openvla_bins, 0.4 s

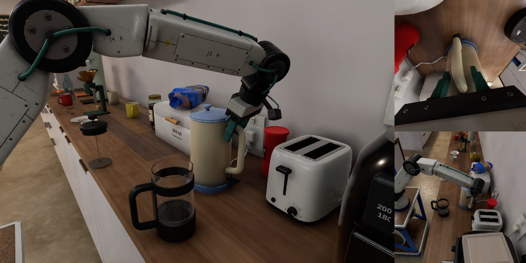R 104 7 708, -27 76 59, -66 30 -69, 48. Camera 436, -2 -94 -34

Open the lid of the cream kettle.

131 85 107 118 131 121 111
